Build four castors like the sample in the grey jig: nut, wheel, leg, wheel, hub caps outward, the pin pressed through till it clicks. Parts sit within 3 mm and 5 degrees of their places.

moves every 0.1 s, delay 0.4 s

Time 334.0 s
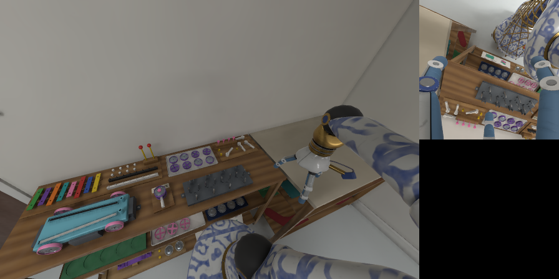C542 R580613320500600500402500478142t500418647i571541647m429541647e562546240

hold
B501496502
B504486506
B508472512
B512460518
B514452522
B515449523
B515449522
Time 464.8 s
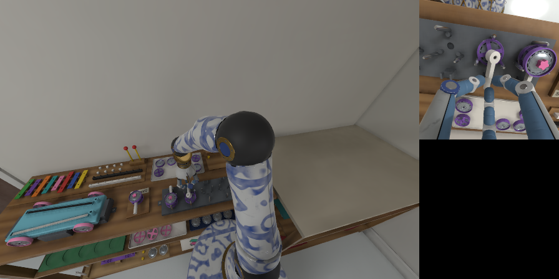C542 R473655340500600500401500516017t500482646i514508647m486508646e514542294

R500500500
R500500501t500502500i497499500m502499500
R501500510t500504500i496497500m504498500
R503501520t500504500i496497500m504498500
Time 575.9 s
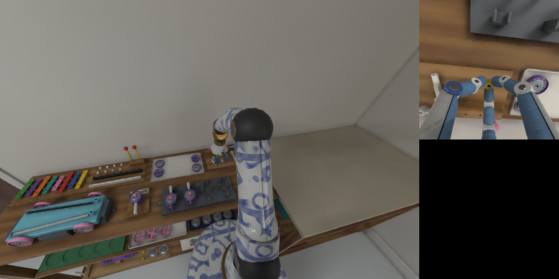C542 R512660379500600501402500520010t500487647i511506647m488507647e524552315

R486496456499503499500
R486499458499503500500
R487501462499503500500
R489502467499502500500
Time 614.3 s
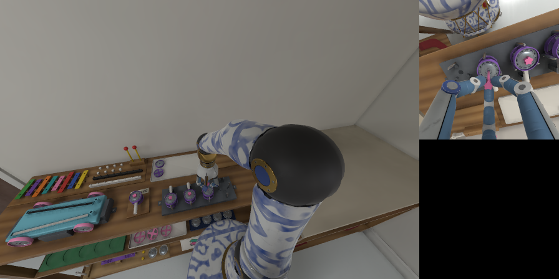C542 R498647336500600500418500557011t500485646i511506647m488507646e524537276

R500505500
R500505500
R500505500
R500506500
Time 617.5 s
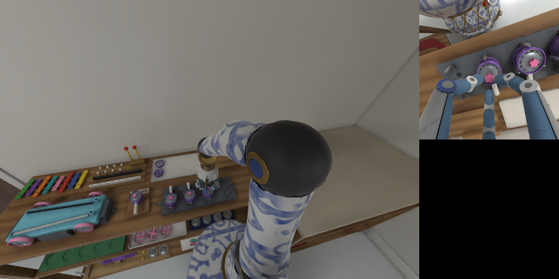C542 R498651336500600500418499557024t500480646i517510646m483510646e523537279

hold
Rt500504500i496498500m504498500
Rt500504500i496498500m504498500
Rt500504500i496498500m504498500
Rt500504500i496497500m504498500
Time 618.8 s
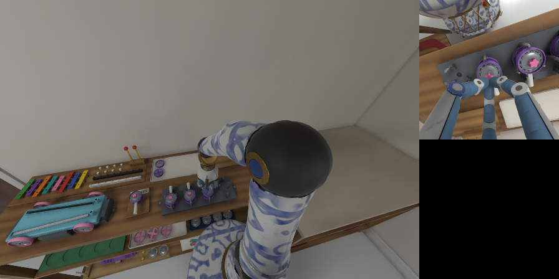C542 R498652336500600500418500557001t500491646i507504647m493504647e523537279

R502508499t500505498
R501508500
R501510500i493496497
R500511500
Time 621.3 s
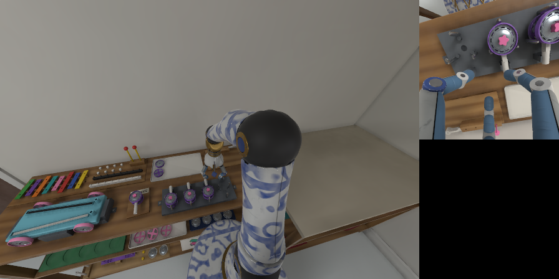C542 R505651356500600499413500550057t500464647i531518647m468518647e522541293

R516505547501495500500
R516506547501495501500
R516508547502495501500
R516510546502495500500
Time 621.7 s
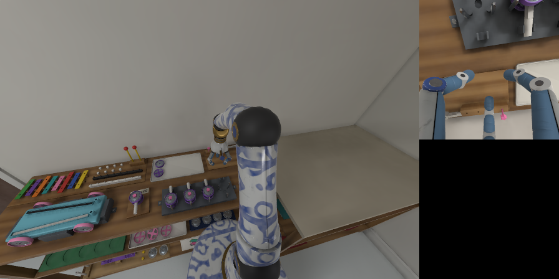C542 R512651375500600499410500543056t500464647i532518647m469518647e523548309

R514513541501495500500
R511515532501496500500
R507515521
R503513511502499500500
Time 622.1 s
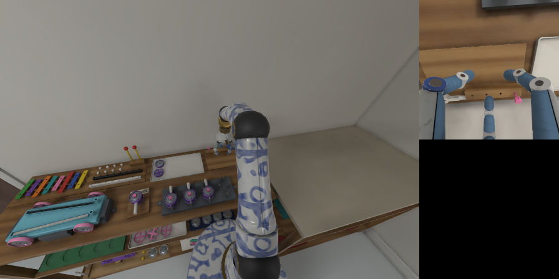C542 R520654396500600499407500536056t500464647i532518647m469518647e526560324

R500508505
hold
hold
hold
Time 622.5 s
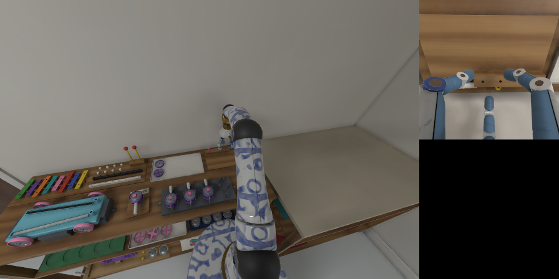C542 R526660412500600499404500529056t500464647i532518647m469518647e529574335

R500505499
R499511499
R499514500
R499515500
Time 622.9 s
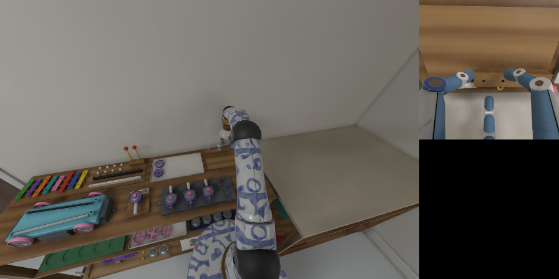C542 R526663414500600500404500528056t500464647i532518647m469518647e529575336

R500513500e496505503
R500509500
R500505500
R500503500
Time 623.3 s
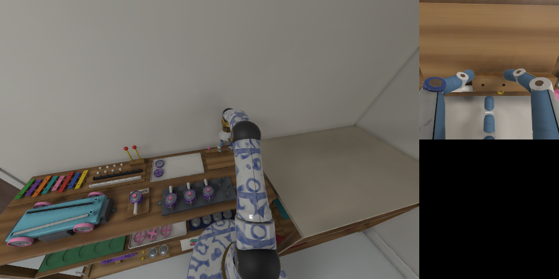C542 R525667414500600500404500528056t500464647i532518647m469518647e529576337

hold
hold
hold
Rt500506500i494497500m505497500
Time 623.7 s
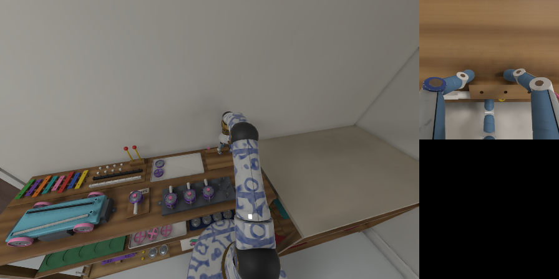C542 R525671414500600500404500528056t500464647i532518647m469518647e528578338

R500500501t500511500i489494500m510494500
Rt500504500i498499499m502499499
Rt500505499i493496498m507496498
Rt500506497i491495496m510494496
Rt500508497i489494496m512493496
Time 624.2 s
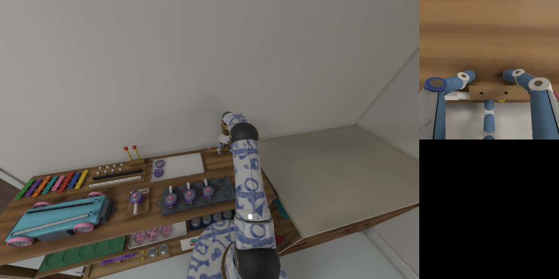C542 R525671414500600500404500528050t500467647i529516647m471517647e528578338

R500499498
R501499496
R502499493
R502499490
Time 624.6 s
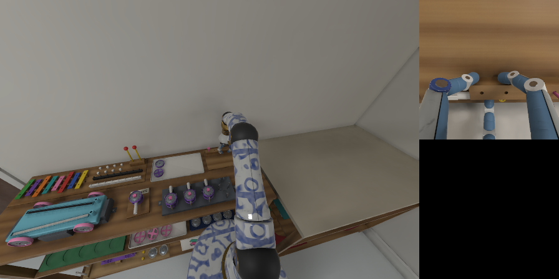C542 R525672414500600500404500528037t500473646i522511645m475514646e528579338

R503499488
R503499487
R503499485
R503499484
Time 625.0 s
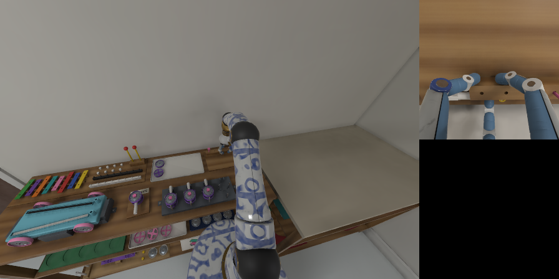C542 R526671412500600501404500528035t500475645i520509644m475515646e528577337

R504499485
R504499487
R503499488
R502499489
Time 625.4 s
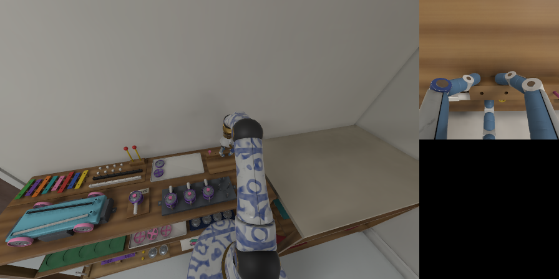C542 R527671407500600501404500528034t500475645i520509644m475515647e528572334

R501499492
R501499495
hold
hold
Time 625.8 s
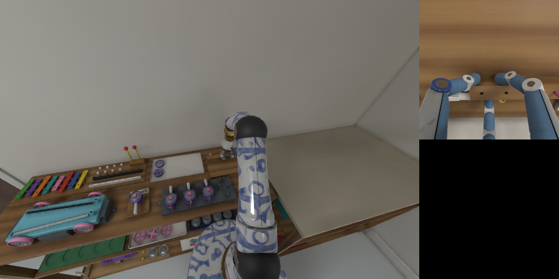C542 R529671400500600501404499529034t500475645i520509644m475515647e529567331

hold
hold
hold
hold
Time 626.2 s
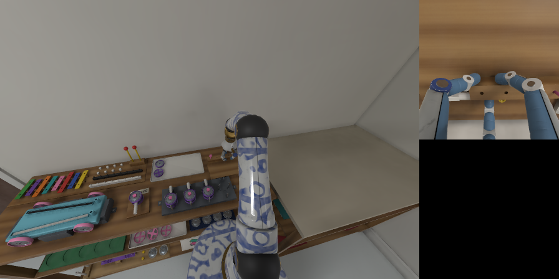C542 R529671398500600500404500528034t500475645i520508644m475515647e530565329

R500498500
hold
hold
hold
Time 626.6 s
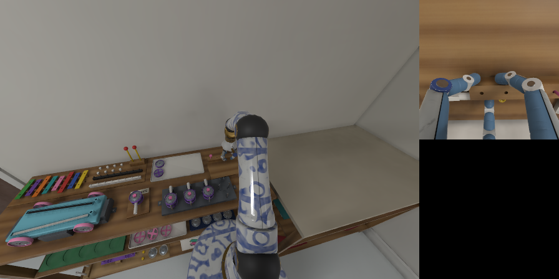C542 R529671398500600500404500528034t500475645i520508644m475515647e530565329

Rt500502499i497500499m506496498
Rt500499500i499500500m501500500
Ri501501500m499500500
Rt500498500i502501500m499501500
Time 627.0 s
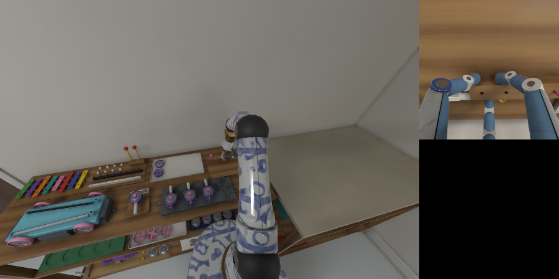C542 R529671398500600500404500528034t500475645i520508644m475515647e530565329

R500498500t500498500i502502500m499501499
R500495500t500497500i503502500m498501499
R500490500
R499486500499500499500i503503500
R496485504497501499500t500498501i504504502
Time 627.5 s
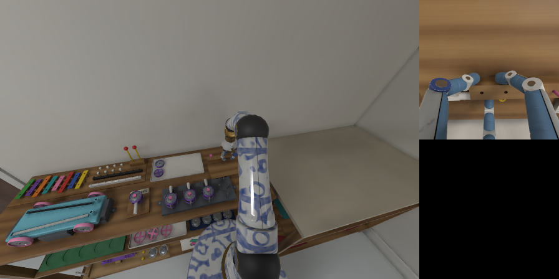C542 R529671398500600500404500528038t500473645i521508644m473516647e530565329

R492486509494502499500t500497501i504505502
R488493515491503498500
R484500519490503497500
R484505519491503497500
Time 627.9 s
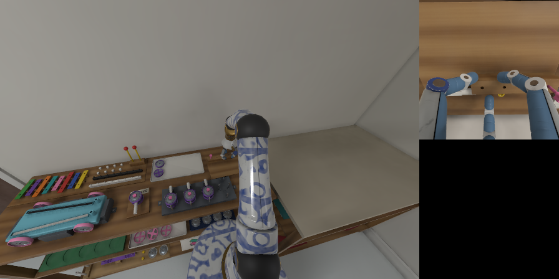C542 R529667398500600500404500529043t500471645i524511644m472517646e529564328

R486505516492503497500i501501500
R492503509
hold
hold
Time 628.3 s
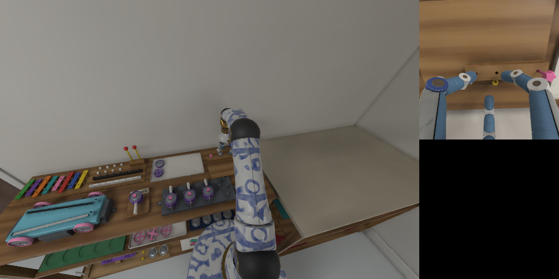C542 R524663404503599488405507532048t500468646i528515646m471517646e525574335

hold
hold
hold
R500502501500502500500t500504500i496498500m504497500
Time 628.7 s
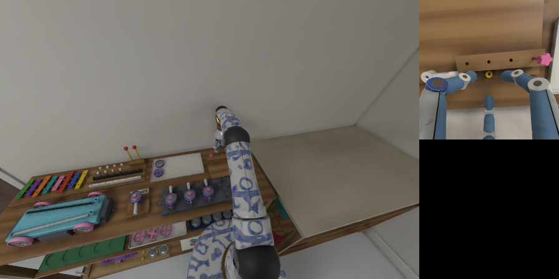C542 R520665408506598481407512534049t500468646i528516646m471517646e523585342

R500504501500503500500t500510500i491495500m509495500
R501504501t500511500i490495500m509494500
R501505500t500502500i499499500m502499500
R500507500t500503499i495497498m505497498
R500508500t500501500i498499500m501499500
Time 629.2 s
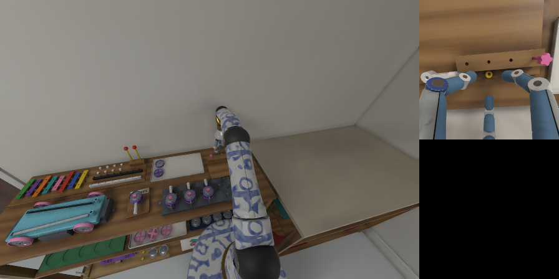C542 R520665409505598481407512535048t500469646i528516646m472516646e523585342

R500509500t500503501i497498501m503498501
R500509500t500503501i498499501m502499501
R500508500t500501500i498499500m501499500
R500506500t500505498i493496497m507496497
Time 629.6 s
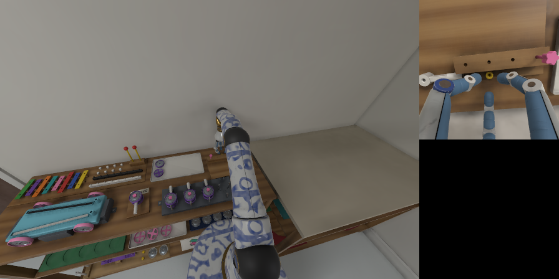C542 R520668409505598481408512536031t500477646i521512646m479512646e523586342

R500504500t500501500i499500500m501499500
R500502500m500500501
Rt500498501
hold
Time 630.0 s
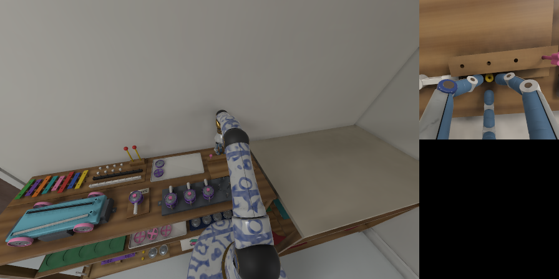C542 R520672409505598481408512536024t500480647i518510647m482510646e523588343

R500500499
hold
hold
hold
R500499499
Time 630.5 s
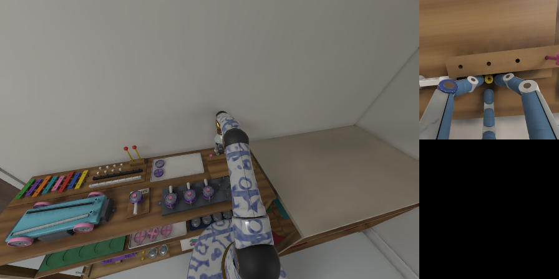C542 R520673409505598481408512536022t500481647i516510646m483509647e523589343

hold
R500500499
hold
hold
Rt500503500i498499500m503499500
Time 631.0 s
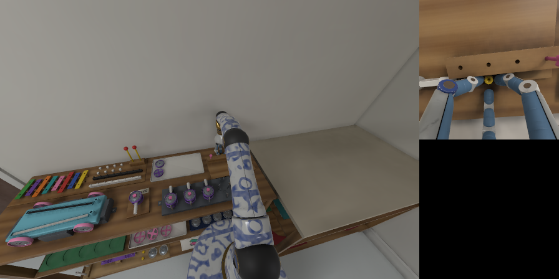C542 R520673408505598481408512536022t500481647i516510646m483509647e523588343

Rt500502499i498499499m503499499
Rt500504499i495497498m506497498
Rt500503500i497498500m502499500
Rt500502499i498498499m503498499
Rt500502499i497498499
Rt500504499i496497498m504498498
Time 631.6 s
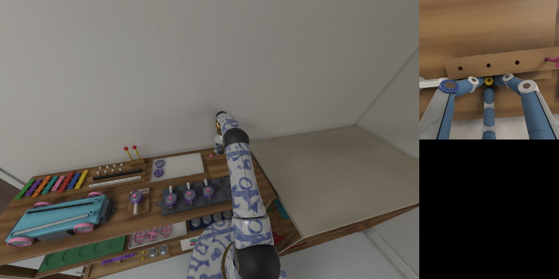C542 R520673408505598481408512536019t500483646i515509646m485509647e523588343

hold
R501500499t500503499
hold
hold
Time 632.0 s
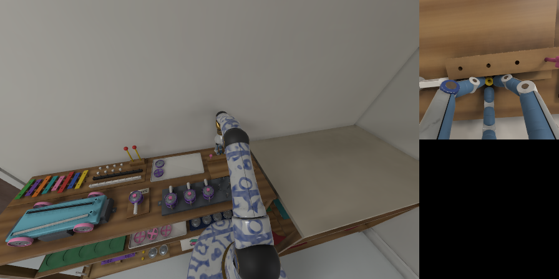C542 R520673408505598481408512536013t500484646i513508646m489507645e523588343

hold
hold
hold
hold
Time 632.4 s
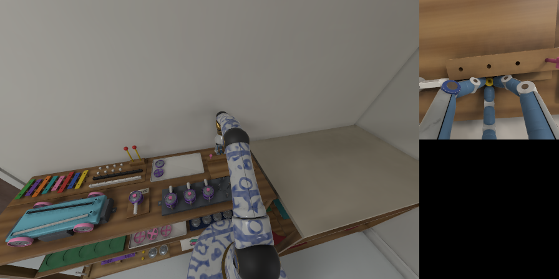C542 R520673408505598481408512536010t500485646i512509646m491505644e523587343

hold
R500499500
R499497501
R499492501
R500488501i498495498
R501485499
R501484496
R502484489502499501500
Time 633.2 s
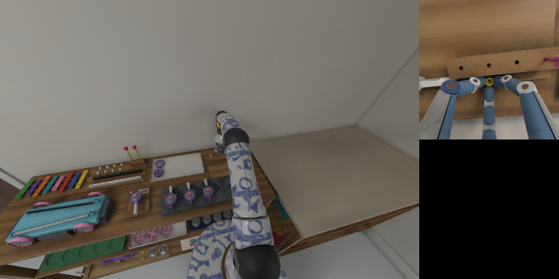C542 R520672408505598481408512536010t500485646i512509646m491505644e523587343

R504487481504498502500
R507491471505498502500
R508496464507497502500
R508499463508497502500
